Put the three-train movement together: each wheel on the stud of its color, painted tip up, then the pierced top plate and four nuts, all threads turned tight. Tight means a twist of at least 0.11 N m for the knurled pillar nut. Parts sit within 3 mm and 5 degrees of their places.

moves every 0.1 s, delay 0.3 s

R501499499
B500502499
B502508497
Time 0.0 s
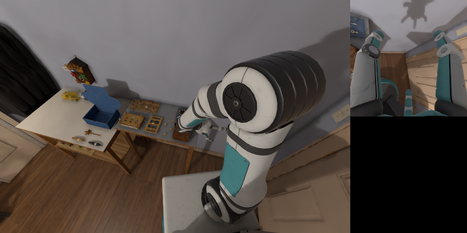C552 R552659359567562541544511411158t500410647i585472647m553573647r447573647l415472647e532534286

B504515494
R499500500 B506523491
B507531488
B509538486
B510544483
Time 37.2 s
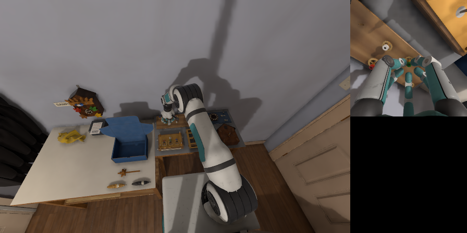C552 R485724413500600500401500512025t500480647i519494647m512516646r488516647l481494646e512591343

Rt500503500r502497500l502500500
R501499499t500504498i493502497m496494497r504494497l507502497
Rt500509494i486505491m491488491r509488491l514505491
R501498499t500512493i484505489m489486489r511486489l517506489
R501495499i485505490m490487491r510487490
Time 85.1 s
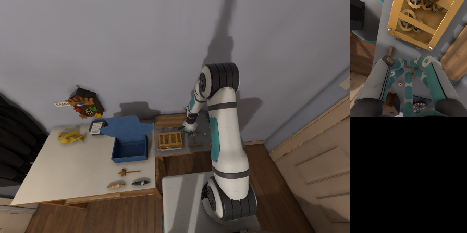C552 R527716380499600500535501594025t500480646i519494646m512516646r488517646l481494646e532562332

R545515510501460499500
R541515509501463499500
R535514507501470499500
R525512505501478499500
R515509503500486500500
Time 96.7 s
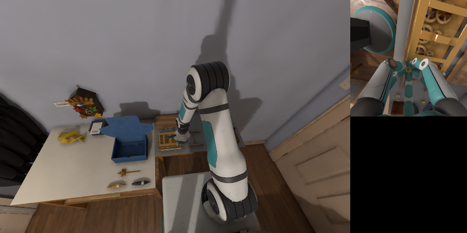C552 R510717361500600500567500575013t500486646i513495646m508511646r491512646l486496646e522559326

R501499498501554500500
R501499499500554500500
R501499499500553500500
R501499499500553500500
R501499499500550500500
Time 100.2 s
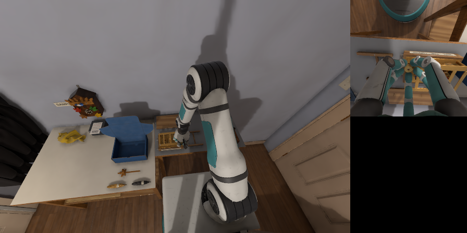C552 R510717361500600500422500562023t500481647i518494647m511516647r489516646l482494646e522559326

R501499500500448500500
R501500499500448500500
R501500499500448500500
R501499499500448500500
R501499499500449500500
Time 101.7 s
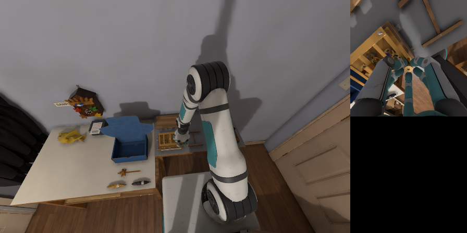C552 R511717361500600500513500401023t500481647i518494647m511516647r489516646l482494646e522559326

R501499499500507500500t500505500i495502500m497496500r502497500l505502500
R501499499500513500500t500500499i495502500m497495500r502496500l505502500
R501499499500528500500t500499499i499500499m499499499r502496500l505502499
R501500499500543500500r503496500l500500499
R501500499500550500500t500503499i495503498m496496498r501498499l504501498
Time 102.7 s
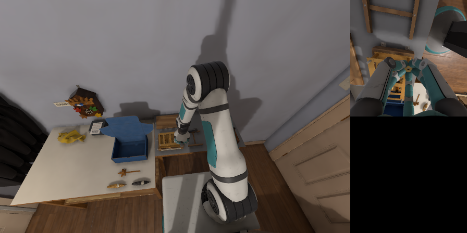C552 R511717361500600500430500428013t500484646i513494647m508511647r492512646l486496647e522559326

R501499499500552500500m492489492
R501499499501552500500r505490494l513503493
R501499499500552500500
R501499499500551500500
R502499499500551500500
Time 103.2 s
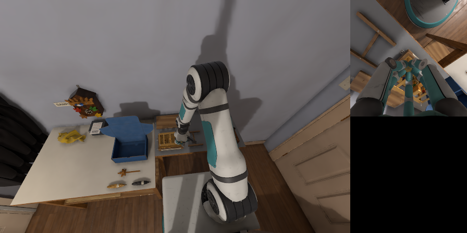C552 R510717361500600500401500517012t500485646i513494647m508511647r492512646l486497647e522559326

R501499499500552500500
R501499499500552500500
R502499499500552500500
R501499499501552500500
R501499498501552500500
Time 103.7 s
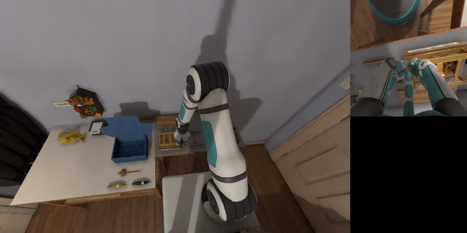C552 R510717361500600500457500590012t500485646i512494647m507511647r492512646l486497647e522559326

R501499498500552501500i488507492r504490494
R501499499500552501500
R501499499500552500500
R501499498500552500500
R501499498500552500500
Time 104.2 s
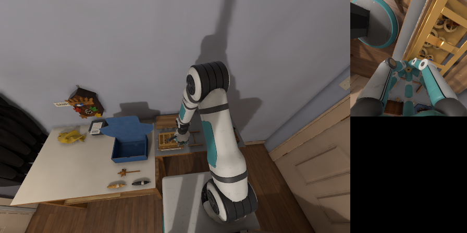C552 R510717361500600500550500587013t500486646i512495647m507511647r492512646l486497647e522559326

R501499498500552500500
R501499498500552500500
R501499498500552500500
R501499498500552500500
R501499498501551500500
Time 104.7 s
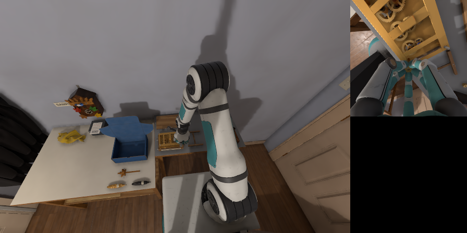C552 R510717361500600500600500508013t500486646i513495647m507511647r491512646l486497647e522559326

R501499498501551500500
R501499499500539500500
R501499499500518500500
hold
hold
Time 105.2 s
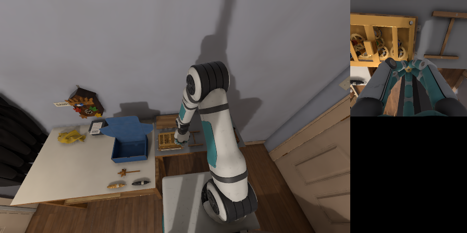C552 R511717361500600500566500424013t500486646i513495647m507511647r492512646l486497647e522559326

R500499499500499501500t499506497i491505495m495491495r503493497l509502495
R500499499500497501500t500502499i497501499m498497499r501498499l503501499
R501499499500493500500t500499500i501500500m500501500r499500500l499500500
R501499499500487500500r500500499
R500499499500472500500t500499499m501500499r499501499l499500499
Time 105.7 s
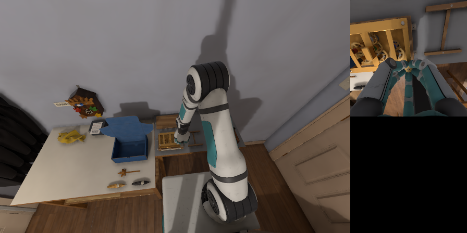C552 R510717361500600500560500420013t500486646i513495647m508511647r491512646l486497647e522559326

R501500499500457500500i500499499m501500499
R501499499500450500500t500497500i502498499m502502499r498503500l497499500
R501499499500448500500i502498499m502501499r499502500
R501499499500448500500i502498499
R501499499500448500500i503500500m502502500l498499500
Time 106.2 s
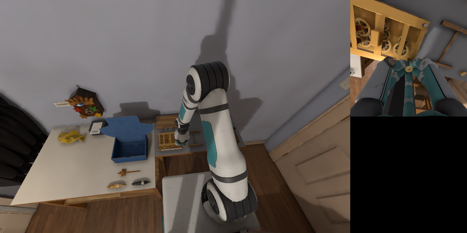C552 R511717361500600500591500458017t500484646i516495647m509514647r490514646l484497646e522559326

R501499500500448500500i502500500r499500501l499499500
R501499499500448500500m501501500
R501499499500449500500l500499500
R501499499500449500500i500501500
R501500499500448500500
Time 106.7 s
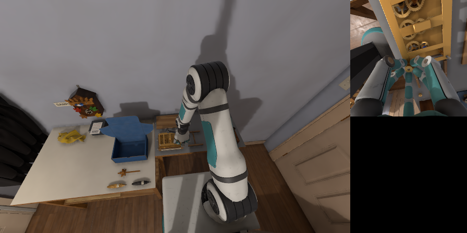C552 R510717361500600500586499551023t500481646i518493646m511516646r489515646l481495647e522559326

R501500499500448500500
R501499499499448500500
R502499500500448500500
R502499500500448500500
R501499499500449500500r500501500
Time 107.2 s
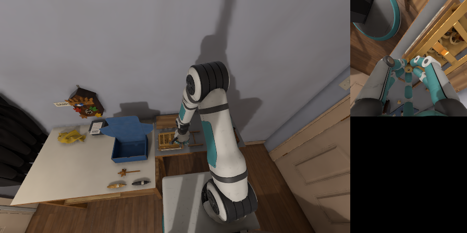C552 R510717361500600500507500600023t500481646i519494646m511516646r488515647l481494647e522559326

R500499499500449500500
R501499499500448500500
R501499499500448500500
R501499499500448500500
R501499499500448500500
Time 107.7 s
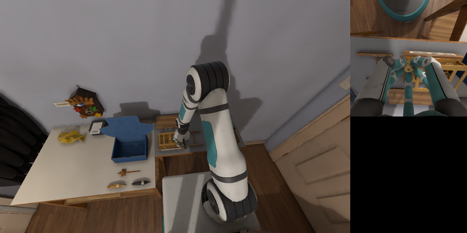C552 R510717361500600500422500563023t500481646i519494646m511516646r489516647l481494647e522559326

R501499499500448500500
R501499499500449500500
R501499499500449500500
R501499499500448500500
R501499499500448500500
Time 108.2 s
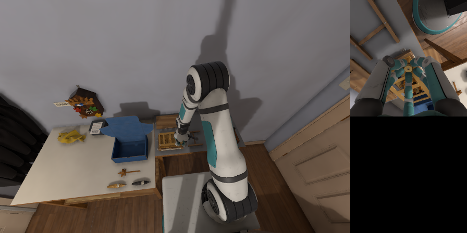C552 R510717361500600500404500471023t500481646i519494646m511516646r489516647l481494647e522559326

R501499499500448500500
R501499500500448500500
R502499500500449500500
R502500499500462500500
R501500498500482501500
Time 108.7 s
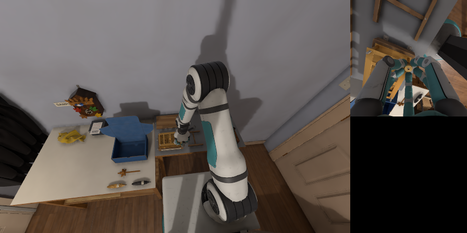C552 R510717361500600500469500405023t500481646i519494646m511516646r489516647l481494647e522559326

R501499499
hold
hold
hold
R501499499500501500500t500502500i499500500m499499500r501498500l503500500
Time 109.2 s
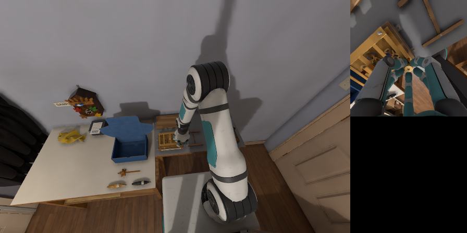C552 R511717361500600500513500401023t500481646i519494646m511516646r489516647l481494647e522559326

R501499499500503500500t500504500i496501500m498496500r503496500l505501500
R501499499501507500500t500504500r503496500l505501500
R501499499501513500500t500505500i496501500m498496500r503495500l506502500
R501499499500528500500t500501500i495501500m497496500r503495500l506502500
R501500499500543500500t500499500m499500500r500499499l501500499
R501500499500550500500t500504498i496502498m497497498r503496497l505501497
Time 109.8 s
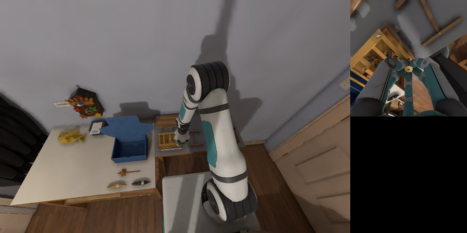C552 R511717361500600500505500400017t500484647i516495646m510513647r491513647l485495647e522559326

R501500499500552500500t500508496i493503495m495493495r505492494l510503494
R501500499500552500500t500511495i489505492m493490493r508488493l514504492
R501499499500552500500r507488493
R501499499500552500500t500509495
R501499498500552501500r506488493
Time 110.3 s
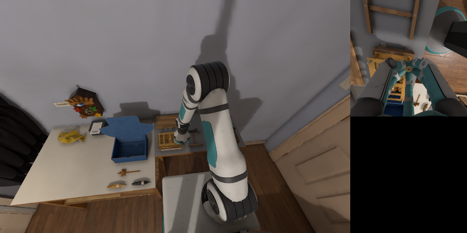C552 R510717361500600500430500429014t500485647i514495647m509512646r492512647l487496647e522559326

R501499498500551501500i490505494
R501499499500551500500
R501499499500552500500
R501499498500552500500
R501499498500552500500
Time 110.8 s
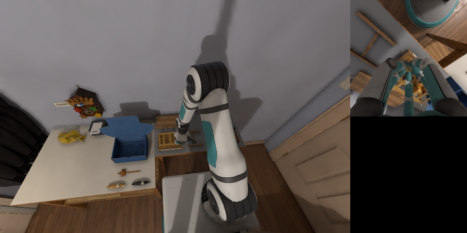C552 R510717361500600500401500516013t500485646i513495646m508511646r493512647l487496647e522559326

R501499499500552500500i490506494r505488493l513502493
R501499499500552501500
R500499499500552501500
R500499499500552500500
R500499499500552500500
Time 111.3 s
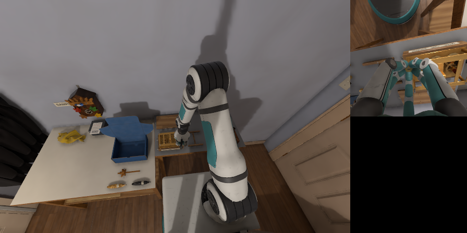C552 R511717361501600500457500590013t500486646i514495646m508512646r492512647l487496647e522559326

R501499499500552500500i490504494m496490494r506488492l513504492
R501499499500552500500
R500499499501552500500
R500499499501552501500
R501499499500551501500
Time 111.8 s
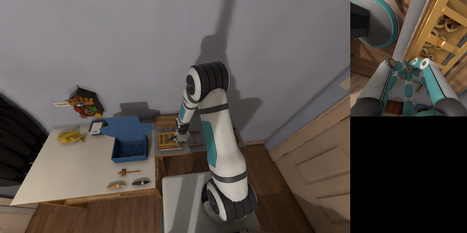C552 R511717361501600500550500586013t500486646i514496646m508512646r492511647l488495647e522559326

R501499500500551500500
R501499500500552500500
R501499499501552500500
R501499500501552500500
R501499500500552500500
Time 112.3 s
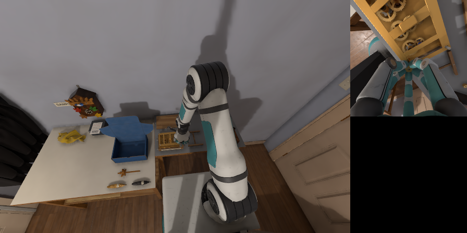C552 R511717361500600500600500509013t500486646i514496646m509512646r492512646l488496647e522559327

R501499499500552500500
R501499499500538500500
R501499499500518500500m496489494r505488493l512503493
hold
hold
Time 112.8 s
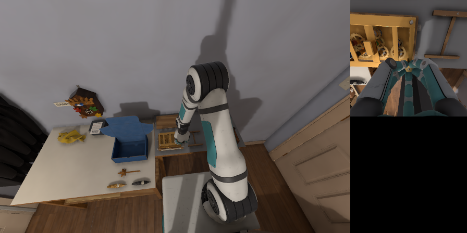C552 R510717361500600500565500424013t500486646i514495646m509512646r492511646l488496647e522559327

Rt500508496m495490494l511503494
R501499499501498500500t500504498i495502497m498495497r502494497l506502497
R501499499501497500500t500500499i500500501m500500501r500501500l500501500
R501499499500493500500t500499500i501500500m501500500l499500500
R501499500500487500500m501500500r499501500
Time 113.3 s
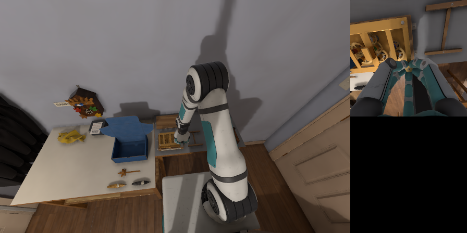C552 R510717361500600500559500419013t500485646i514495646m509511646r492511646l488496647e522559327

R502499500500472500500t500499500i501500499m501500499l499500499
R501499499500457500500i501499499m501501499r499501499l499500499
R501499499500450500500t500497500i503499500m502502499r499502500l497500499
R501499499500448500500t500498500r499502500
R502499499500448500500i501499500m501501500l498499500
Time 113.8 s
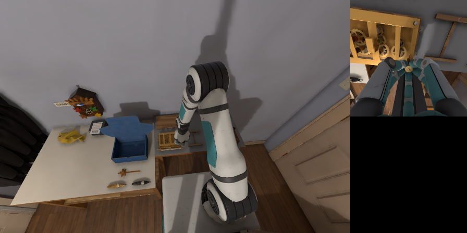C552 R511717361501600500582500442017t500484647i516495646m510513646r491513647l485495647e522559326

R501499499500448500500r499501500l498499500
R501499499499448500500t500499500
R501499499499448500500i501500501m500501501
R501500499500449500500
R501500499500449500500
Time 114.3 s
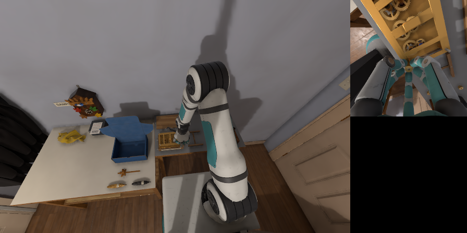C552 R510717361500600500594499534022t500482646i518494646m512515646r489515647l483494646e522559326

R501499499500448500500
R501499500500448500500
R501499500500448500500
R501499499500448500500
R501499499500448500500
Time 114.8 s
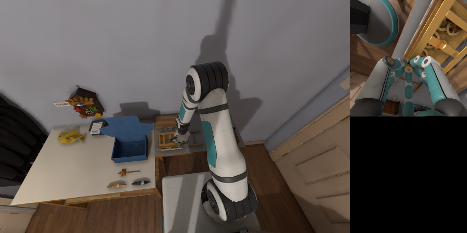C552 R510717361501600500526500597023t500481647i519494647m512516647r489515647l482494646e522559326

R501499499500449500500
R501499499500449500500
R502499499500448500500
R502499499500448500500
R501499499500448500500
